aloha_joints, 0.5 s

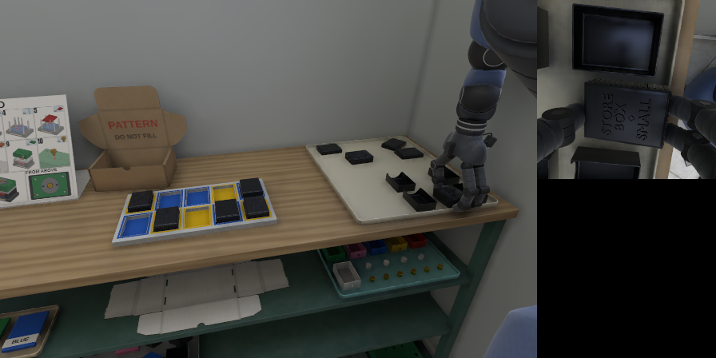R joints 35 138 -146 122 7 6 -36, -289 -664 31, -1 0 -100, 3 100 0, 72, tips 0 -49 176, 15 46 177, -15 46 177. Torso joints 737. Base. Camera 337 -80 498, -20 -85 -49, -97 24 -2
[0.613, 2.414, -2.543, 2.129, 0.118, 0.100, -0.629, 0.47, 0.000, -0.049, 0.176, 0.015, 0.046, 0.177, -0.015, 0.046, 0.177, 0.737, 0.000, 0.000, 0.000]

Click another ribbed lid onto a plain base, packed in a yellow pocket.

[0.527, 2.434, -2.520, 2.161, 0.166, 0.125, -0.626, 0.37, 0.000, -0.020, 0.170, 0.015, 0.024, 0.174, -0.015, 0.025, 0.175, 0.735, 0.000, 0.000, 0.000]
